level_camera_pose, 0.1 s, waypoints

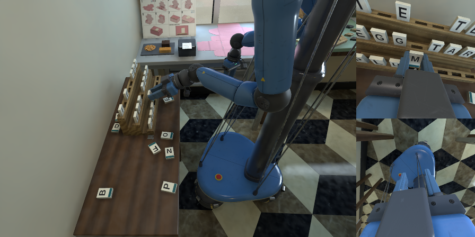R 259 685 946, -7 100 2, 80 4 59, 44. L -146 557 672, -89 46 1, 1 0 100, 31. Base. Camera 1489, -4 73 68, 100 5 0
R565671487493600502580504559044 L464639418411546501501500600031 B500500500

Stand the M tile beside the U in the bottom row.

R565671487493600503581504559044 L464640418408538501501500600016
